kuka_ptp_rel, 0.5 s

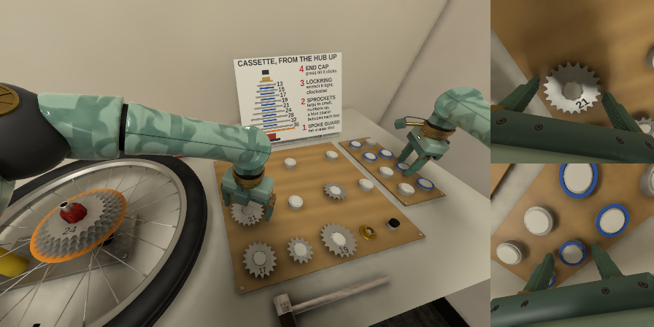R joints 78 70 -58 53 115 -110 -44, 499 -647 25, 1 1 -100, 87 -50 0, 62. L joints 118 -9 -116 82 131 -78 69, 467 -93 24, 1 1 -100, -60 -80 -1, 104. Torso joints 209. Base. Head -14 43. Camera 206 -21 441, 71 -18 -68, -25 -97 0

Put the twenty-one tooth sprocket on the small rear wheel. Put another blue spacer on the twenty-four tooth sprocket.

R: PTP_REL {A1 1.16, A2 0.30, A3 0.15, A4 0.44, A5 0.67, A6 -1.95, A7 1.15}
R: GRIP(35.6)
L: PTP_REL {A1 1.03, A2 0.30, A3 0.82, A4 0.41, A5 0.91, A6 -1.00, A7 -0.52}
L: GRIP(79.8)
